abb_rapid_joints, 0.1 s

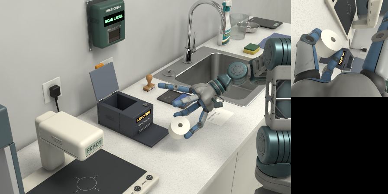R joints -57 65 16 123 -75 32 -4, 411 392 130, -13 84 -52, 74 43 52, 160, tips 0 -79 161, 129 0 133, 0 126 136, 2 0 148. Torso joints 570. Camera -666 665 819, 86 -13 -49, -15 -99 1
MoveAbsJ [-57.1,64.9,15.6,122.5,-74.6,31.7,-4.5], vmax, fine, tool0;
g_MoveTo 160.4;
Set_thumb [0.0,-79.4,160.8];
Set_index [129.1,0.0,133.0];
Set_middle [0.0,126.2,135.7];
Set_ring [2.2,0.0,148.4];
Set_torso [570.1];

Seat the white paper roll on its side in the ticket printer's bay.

MoveAbsJ [-58.9,62.2,10.4,116.4,-71.9,33.0,-12.1], vmax, fine, tool0;
Set_thumb [0.0,-61.0,163.6];
Set_index [128.9,0.0,133.2];
Set_middle [0.0,126.1,135.8];
Set_ring [2.3,0.0,148.3];
